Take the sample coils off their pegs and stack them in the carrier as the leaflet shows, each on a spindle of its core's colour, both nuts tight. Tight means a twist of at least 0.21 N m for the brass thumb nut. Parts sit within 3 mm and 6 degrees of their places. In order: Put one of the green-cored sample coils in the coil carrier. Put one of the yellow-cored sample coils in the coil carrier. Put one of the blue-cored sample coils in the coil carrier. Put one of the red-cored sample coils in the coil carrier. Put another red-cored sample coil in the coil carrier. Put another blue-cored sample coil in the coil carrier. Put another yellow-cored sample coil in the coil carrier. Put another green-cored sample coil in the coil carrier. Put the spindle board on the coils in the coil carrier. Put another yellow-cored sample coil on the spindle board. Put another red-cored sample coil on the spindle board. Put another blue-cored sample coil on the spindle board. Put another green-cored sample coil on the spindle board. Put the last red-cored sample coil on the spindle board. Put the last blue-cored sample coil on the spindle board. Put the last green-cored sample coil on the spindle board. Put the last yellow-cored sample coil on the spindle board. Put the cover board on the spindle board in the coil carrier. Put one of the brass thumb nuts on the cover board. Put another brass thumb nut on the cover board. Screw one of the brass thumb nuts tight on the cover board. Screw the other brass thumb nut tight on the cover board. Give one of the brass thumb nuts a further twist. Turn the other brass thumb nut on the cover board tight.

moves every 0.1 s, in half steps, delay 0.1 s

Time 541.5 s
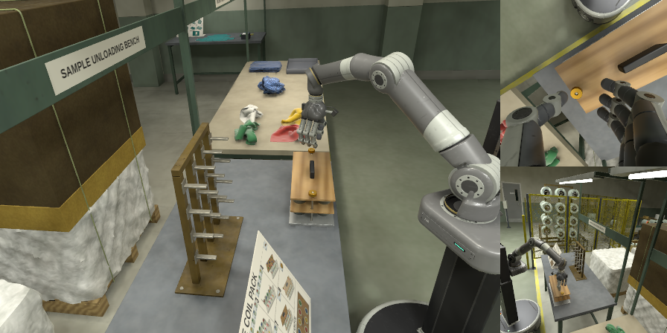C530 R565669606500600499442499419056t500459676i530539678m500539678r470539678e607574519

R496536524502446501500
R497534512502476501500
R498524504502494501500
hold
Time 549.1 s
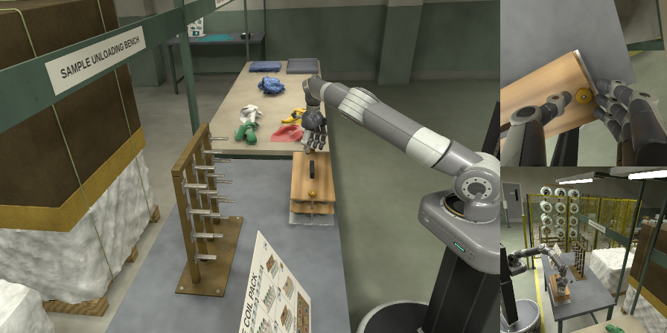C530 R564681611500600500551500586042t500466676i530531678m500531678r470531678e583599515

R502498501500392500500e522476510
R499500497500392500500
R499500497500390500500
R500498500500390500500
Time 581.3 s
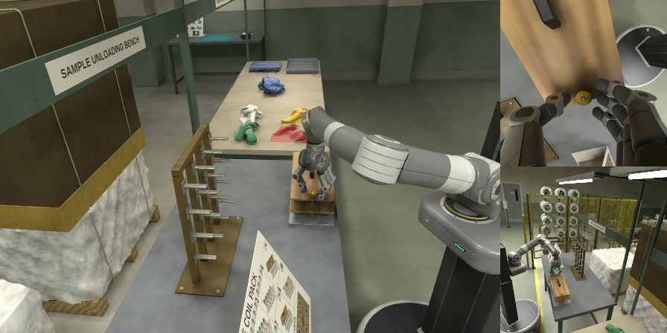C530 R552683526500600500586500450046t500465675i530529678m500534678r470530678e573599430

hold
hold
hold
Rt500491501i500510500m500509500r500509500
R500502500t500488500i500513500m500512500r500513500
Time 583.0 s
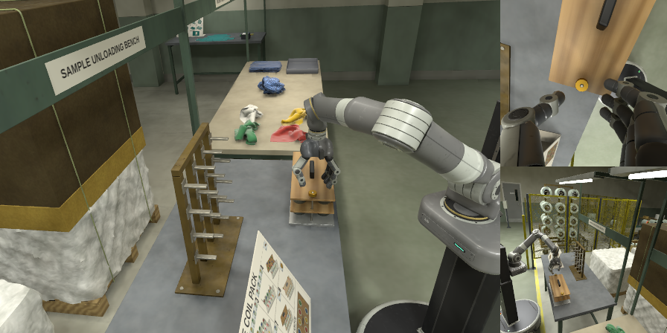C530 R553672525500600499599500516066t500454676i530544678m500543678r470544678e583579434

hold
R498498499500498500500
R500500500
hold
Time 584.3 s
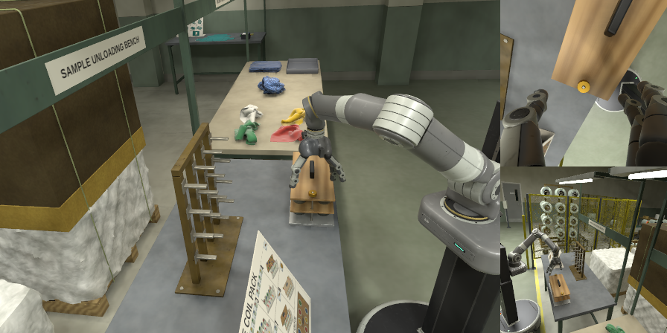C530 R552670526500600500597500523132t500421680i530601672m500577681r470601672e584578435

Rt500496498i500511491m500503499r500511492
hold
R497506501500494500500t500507499m500491500
R494516504500486500500t500511499m500487500r500501499
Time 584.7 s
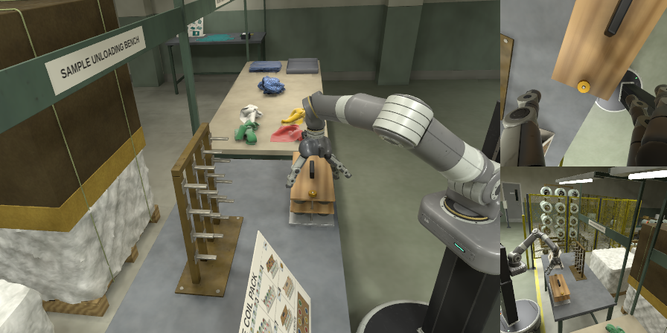C530 R552670526500600500597500523152t500409676i530623658m500590678r470624658e584578435

R494524504500474500500t500511500m500488500
R499524502500464500500t500510500m500489500
R504520500500464500500t500508500m500489500
R506514496500474500500t500507500m500489500
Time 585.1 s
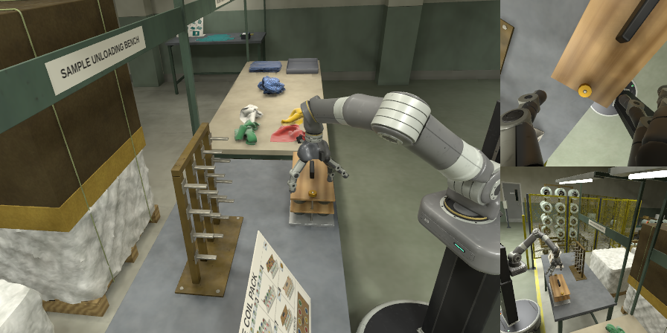C530 R551675526500600500591500541131t500421676i530624657m500575678r470624657e584576438

R504506495500486500500t500506500m500489500
Rt500507500m500489500
Rt500507500m500488500
Rt500508499m500488500
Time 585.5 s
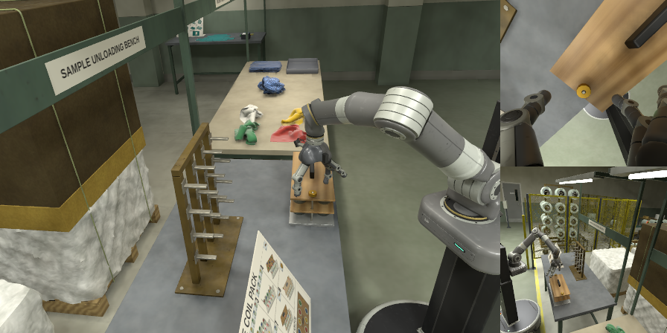C530 R552677526500600500585500553109t500429677i530624657m500561678r470624657e585575439

Rt500509499m500488500
Rt500509500m500488500
Rt500509500m500488500
Rt500510500m500488500
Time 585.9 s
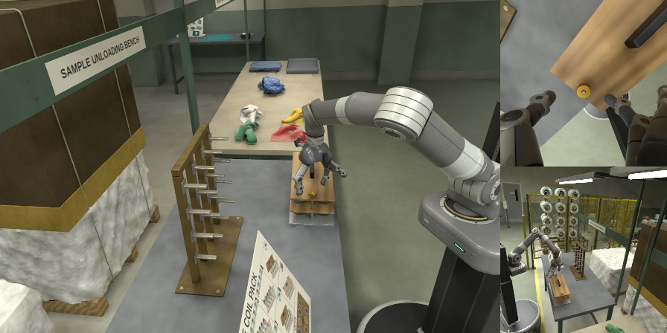C530 R552677526500600500585500552088t500437676i530624657m500549678r470624657e585575439

Rt500510500m500495500
R500508500t500509500m500495500
R501520503t500512500m500496500
R501526503t500512500
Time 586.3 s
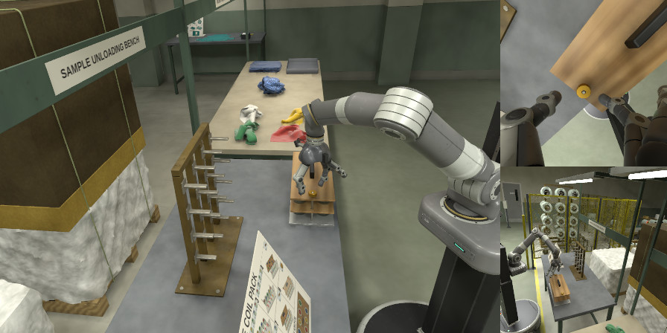C530 R552677526500600500585500552066t500449676i530624657m500537678r470624657e585575439

R500526500t500512500
R500522500t500503500i500500501m500494499
R502518501t500501500i500501500m500499500
R500512500t500503499m500498499
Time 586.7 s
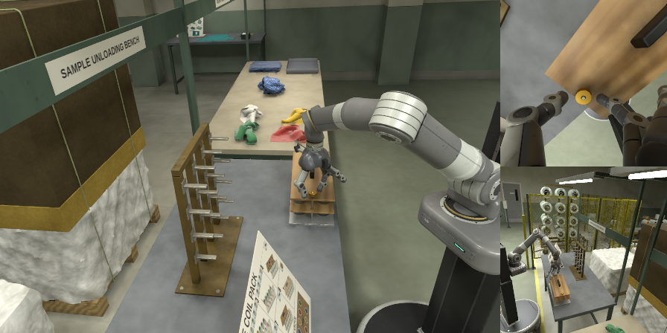C530 R552683526501600500585500552049t500460676i530625657m500533678r470624657e583577440

R500504500t500509498i500496503m500491497r500496504
Rt500513497i500492507m500484495r500493506
Rt500502500i500496504m500504501r500498502
Rt500498501i500505496r500503497
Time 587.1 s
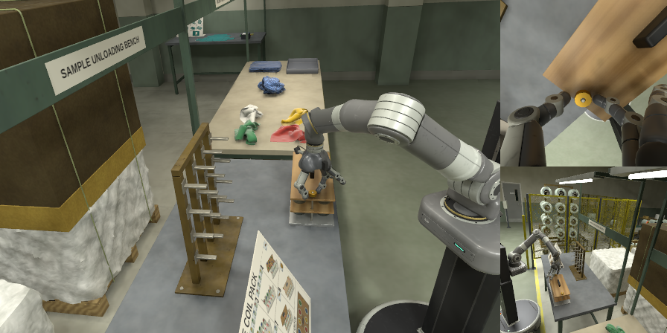C530 R552684526500600500585500552039t500464675i530621660m500527676r470623659e582578440

Ri500505496m500512503
Rt500504501i500506495m500495501
Rt500511501m500489501
Rm500488500
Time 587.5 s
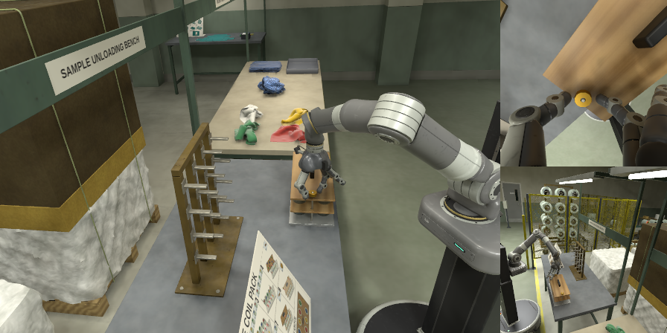C530 R552684526500600500585500552044t500466675i530622659m500533678r470621660e582578440

Rt500511500m500489500
Rt500505498i500499501m500492497r500503497
Rt500512494i500496504m500479490r500499500
Rt500520491i500492507m500468484r500496503
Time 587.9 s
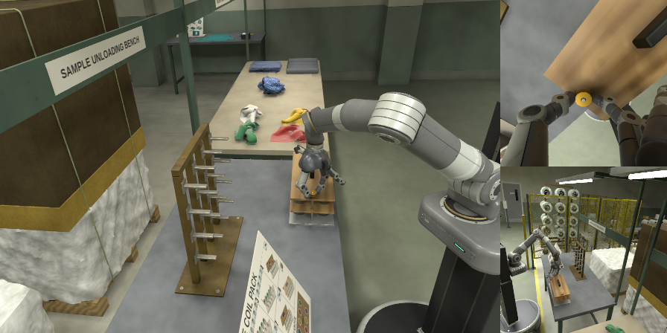C530 R552684526500600500585500552027t500474677i530625657m500524679r470620661e582578440

Rt500520491i500491507r500494505
R500500500502504501500t500522492i500492506m500467485r500495503
R500500500502516501500i500492506r500497502
R500500500500526500500t500522492i500492505r500497502
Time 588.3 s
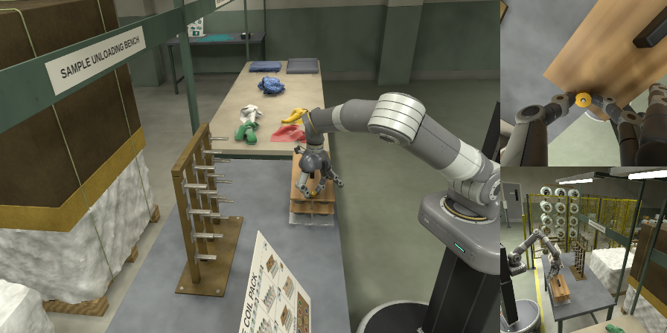C530 R552684526500600500585500552024t500474675i530616664m500522677r470612667e582578440

R500500500500530500500i500492505r500493504e485524489
R500500500500530500500
R500500500500524500500i500493504
R501500498498516499500i500493504r500495502
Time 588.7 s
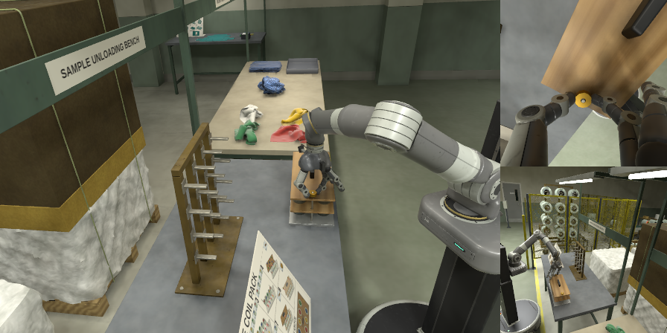C530 R552684527500600501594500533025t500474675i530606671m500522678r470605672e580582437

R502500496498512499500r500495502
R502500494500512500500i500496502r500495503
R502500494500512500500r500495502
R502500494500514500500
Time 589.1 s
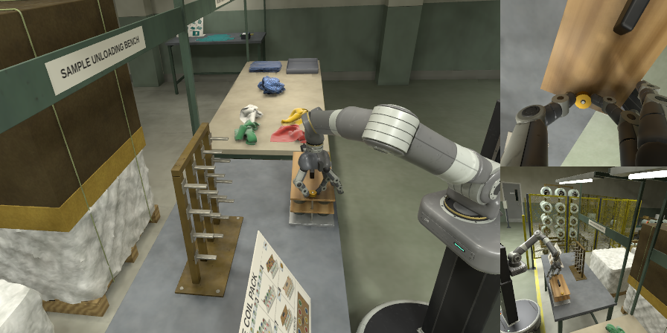C530 R552684527500600500597500525024t500475675i530600674m500522677r470599674e579584437

R501500494500522500500
R501500494498526499500i500498501
R501500494498522499500
R500500496500516500500
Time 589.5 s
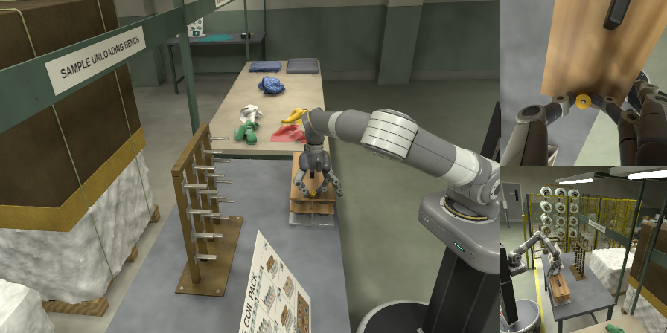C530 R552684527500600501599500510024t500475675i530598675m500522677r470595676e578586435

R502500496500512500500
R501500498499512502500
R501502498499512502500
R499500497500510500500
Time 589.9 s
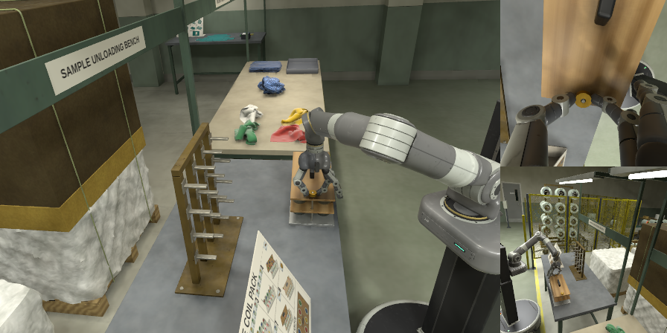C530 R552684526500600501600500501024t500475675i530597676m500522677r470595676e577588434

hold
R501500498498504499500
hold
hold
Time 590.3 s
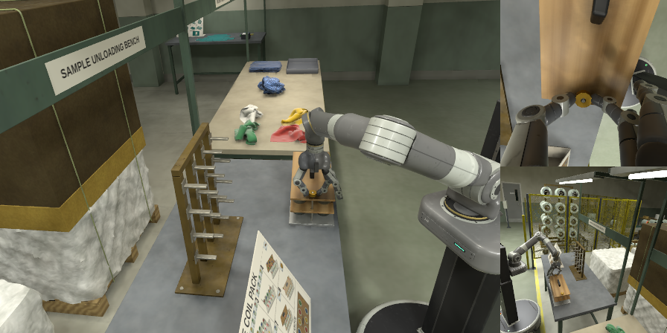C530 R552684526500600500600500496024t500474675i530597676m500522677r470595676e577588434

Rt500515495m500477491
Rt500503499m500494499
Rt500499500m500501500
R500502500t500498500m500502500
Rt500497500m500503500
Rt500495500i500504498m500506500r500504498
Rt500490500i500515491m500510500r500515492
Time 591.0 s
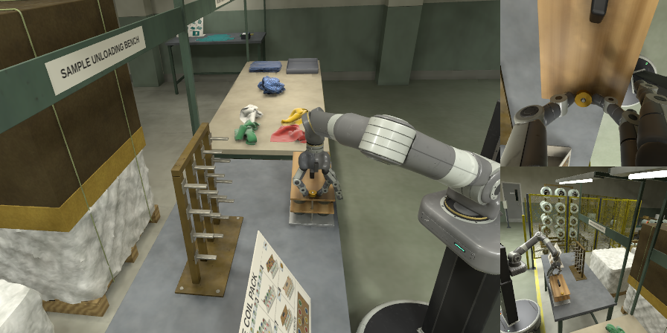C530 R552684526500600500600500496030t500472676i530597676m500525678r470595676e577588434

Rt500489500i500517490m500511500r500517491
Rt500490500i500516489m500509500r500516490
Rt500493500i500514489m500506500r500514490
Rt500498500i500512491m500501500r500513490
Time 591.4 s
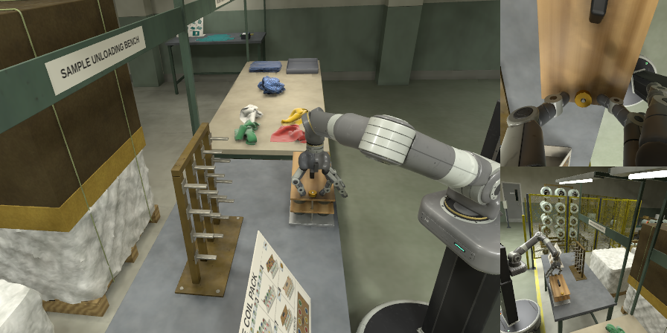C530 R552684526500600500600500495050t500461675i530615665m500535678r470613666e577589434

Rt500506500i500506495m500492499r500507494
Rt500513498i500496503m500482496r500497502
Rt500520495i500492506m500473492r500492506
Rt500500501i500499501m500505502r500498502
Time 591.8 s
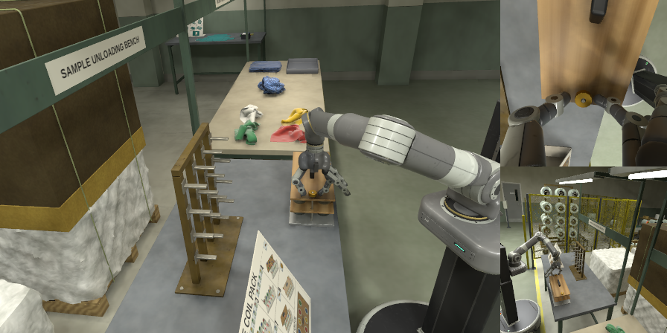C530 R552684526500600500600500495034t500467675i530620661m500525675r470619661e577589434

Rt500494502i500506495m500512504r500506496
Rt500491503m500514504
Ri500505496m500507501r500505496
Rm500505501
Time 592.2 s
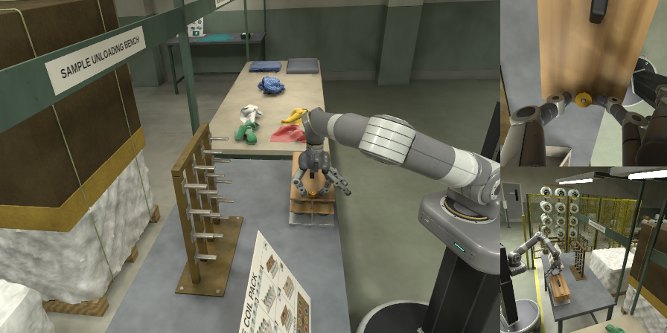C530 R552684526500600500600500495043t500465676i530623658m500532678r470624658e577589434

R500500500t500498500m500504500
R501486498t500498500
R504468502t500499500m500501500
R505452519t500501500m500498500
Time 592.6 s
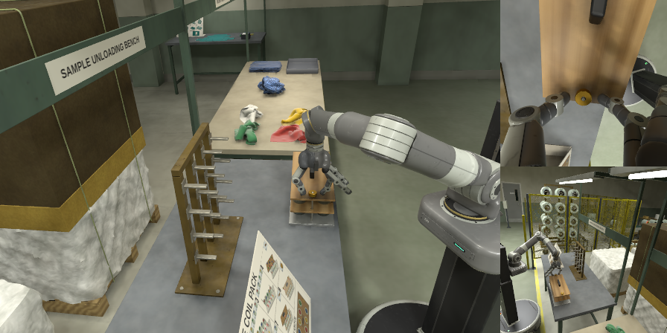C530 R552682526500600500600500495050t500463676i530625657m500536678r470624657e577588434

R504446545
R504464580500496500500m500498500
R507486605500490500500
R508500617500482500500
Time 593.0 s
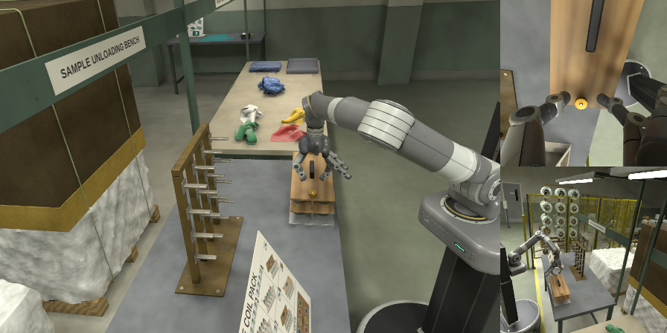C530 R554673539500600500600500498047t500464676i530625657m500534678r470624657e578583443

R511502620500476500500e484506613
R513502621501472503500e490510613
R513504621501470503500
R515504622502470501500
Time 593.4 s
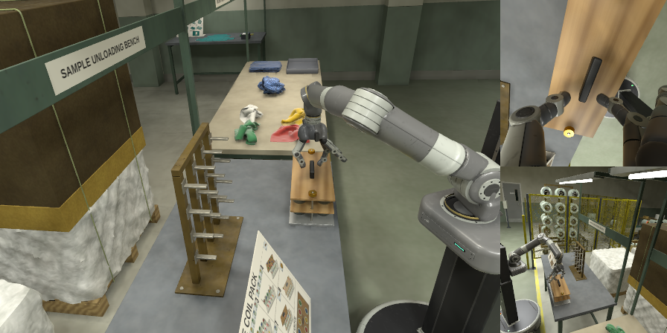C530 R556674566500600499599500517047t500464676i530625657m500534678r470624657e575584468

R515502622502470501500
R517502621502476501500
R518502619501482503500
R517502607503488503500
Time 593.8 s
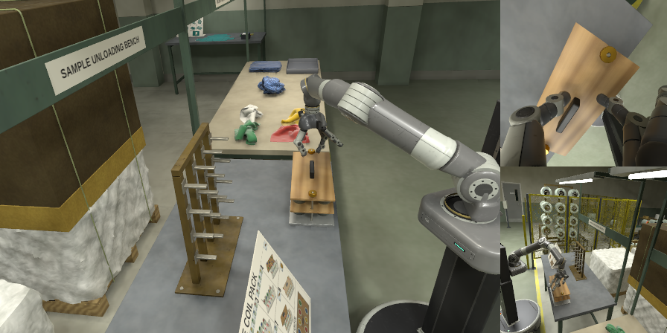C530 R560674593501600499593499536047t500464676i530625657m500534678r470624657e578588494

R517504592
R510512563
R504518537
R499514513
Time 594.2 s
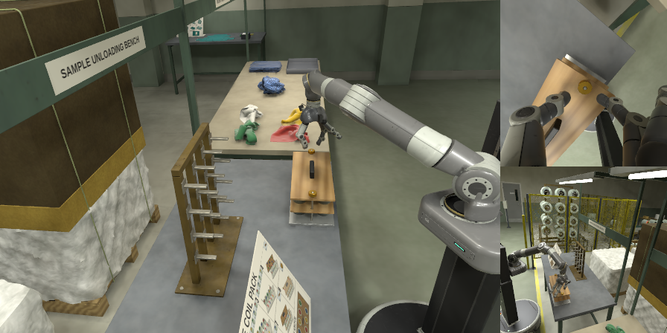C530 R564676610500600500592500540047t500464676i530625657m500534678r470624657e584596513

R499504502
hold
hold
R498510499
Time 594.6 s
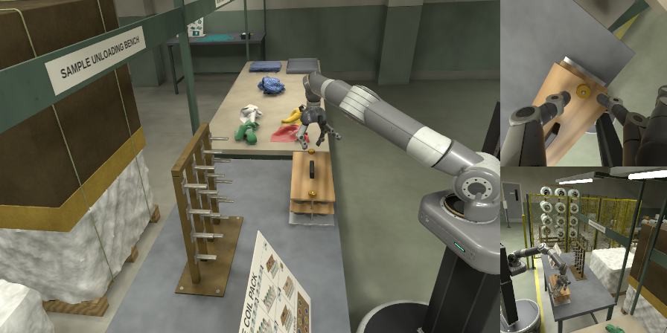C530 R564677611500600500592500540047t500464676i530625657m500534678r470624657e584597515

R500522500
R500528500
R501526498e491516500
R501520498500502500500
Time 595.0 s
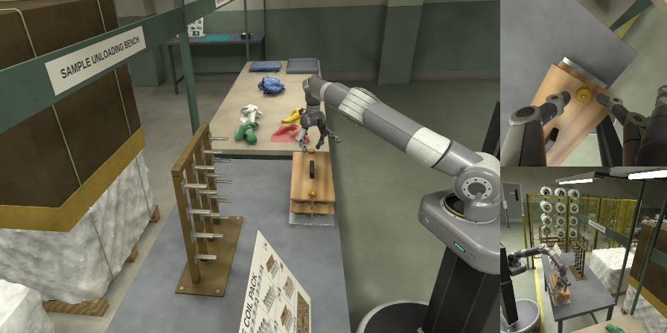C530 R563682611500600500592500539047t500464676i530625657m500534678r470624657e583599515

R500516500
hold
hold
hold
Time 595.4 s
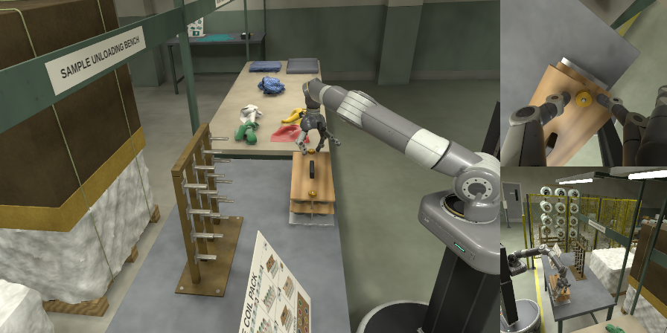C530 R564684611500600500592500539046t500464676i530625657m500534678r470624657e582601515

hold
Rt500507500m500494500
Rt500513500m500488500
Rt500513500m500487500
Rt500512500m500488500
Rt500507498i500498502m500490497r500499501
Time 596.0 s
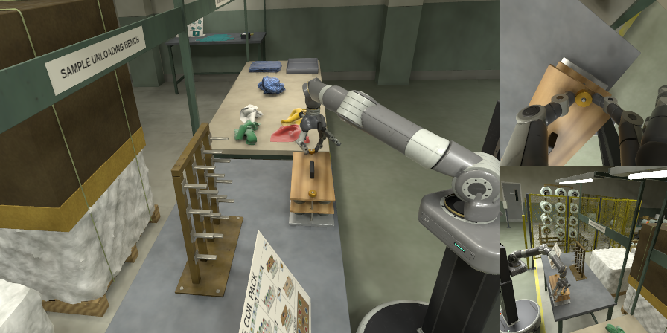C530 R564684611500600500592500539027t500474677i530625657m500525679r470624657e582601515

Rt500514494i500494505m500478490r500496504
R500502500500504500500t500520490i500493506m500468484r500492507
R500502500500516500500i500493506r500491507
R500500500500526500500t500521491i500492506m500468485r500492506
